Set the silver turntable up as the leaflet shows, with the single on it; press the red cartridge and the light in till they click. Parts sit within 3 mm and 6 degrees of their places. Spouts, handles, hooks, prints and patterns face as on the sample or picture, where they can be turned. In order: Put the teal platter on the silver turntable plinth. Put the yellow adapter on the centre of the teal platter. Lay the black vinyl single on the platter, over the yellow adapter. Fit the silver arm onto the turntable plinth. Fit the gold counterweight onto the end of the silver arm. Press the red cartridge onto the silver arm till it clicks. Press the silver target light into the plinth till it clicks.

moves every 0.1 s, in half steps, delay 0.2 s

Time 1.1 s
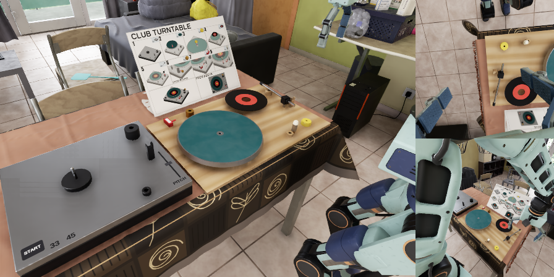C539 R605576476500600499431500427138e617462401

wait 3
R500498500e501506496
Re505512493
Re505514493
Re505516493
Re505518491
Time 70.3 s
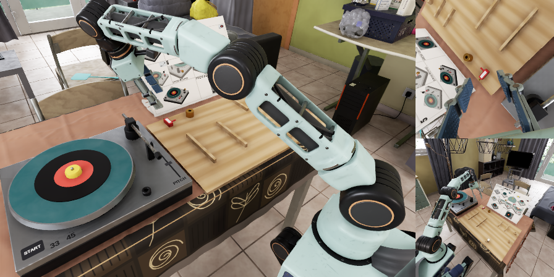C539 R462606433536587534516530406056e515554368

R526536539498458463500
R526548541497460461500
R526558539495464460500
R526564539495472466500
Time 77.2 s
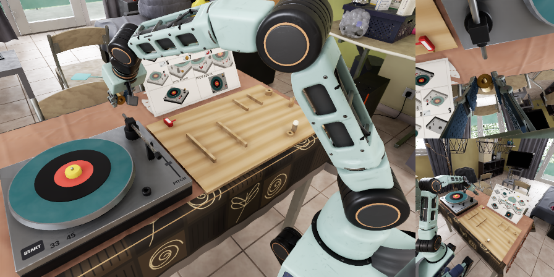C539 R433610428463577552420502440031e531530349

R507526492500500500500
R503510497
R502500501
hold
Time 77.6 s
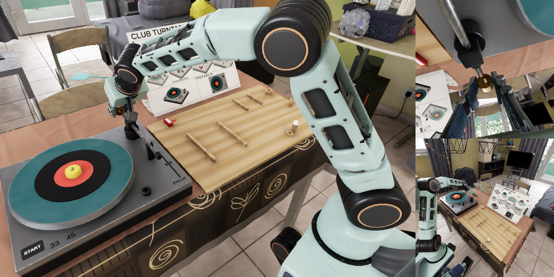C539 R433616426462577552420500441031e531531347

R503500499
R507502492501500503500
R512504485
R512502483
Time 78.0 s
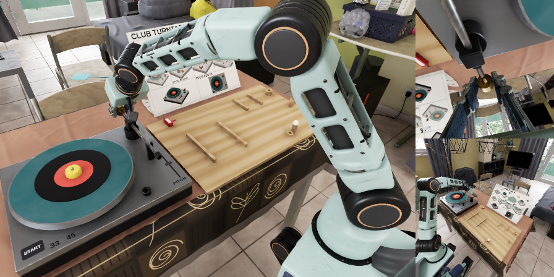C539 R433616426462577552420500441031e531531347

R509500486
R510500489
R508498490
hold
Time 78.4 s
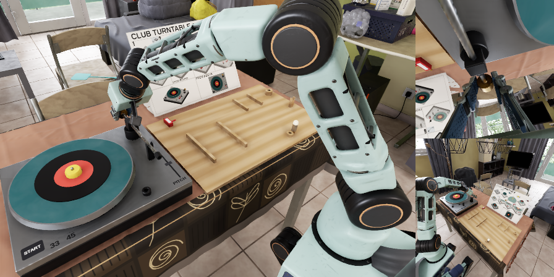C539 R436617423461576552420500441031e533529345

hold
R508500490
R513500481
R517500476
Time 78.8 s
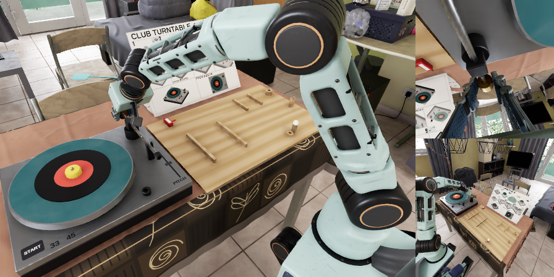C539 R437616421461576552420500441031e534528343

R518502473
R520502473
R520502473
R518502474
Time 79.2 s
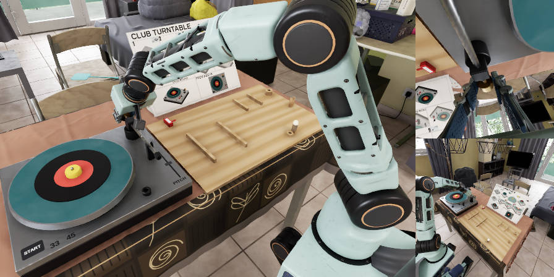C539 R439616418461575553420499441031e536526341

R517502476
hold
R508502488
hold
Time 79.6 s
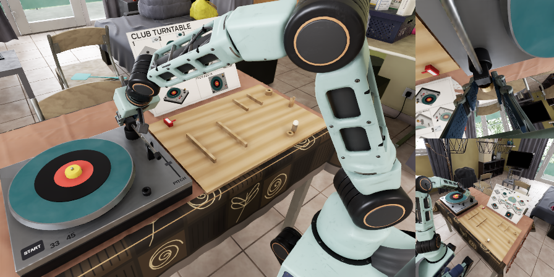C539 R441616415461575553420499441031e538525339

hold
R510502484
R513502481
hold
R513502481
hold
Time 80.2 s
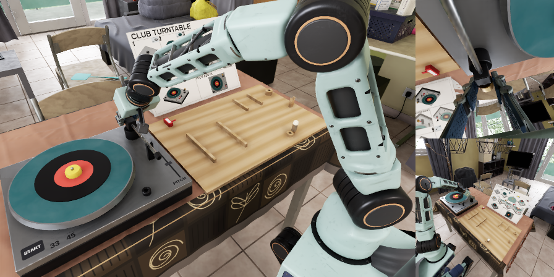C539 R441616415461575553419499441031e538525339

hold
R507502492
R503500499497498497517
R500500500
hold
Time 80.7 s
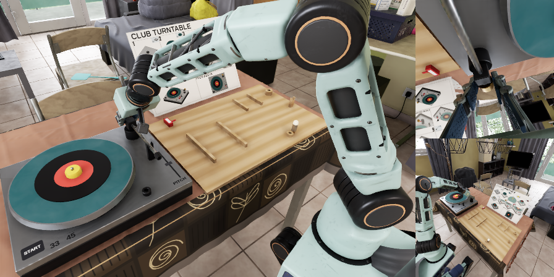C539 R442616415461576552420500441033e538525339

R499500502500500500500
hold
hold
R500502500
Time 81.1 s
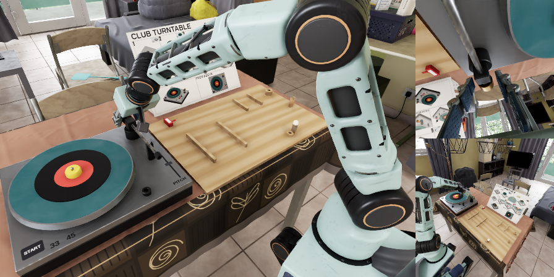C539 R441616415461576552420499440048e538525340

hold
hold
R494500506501500498500
R487502512499500497460
R490502509499500497460
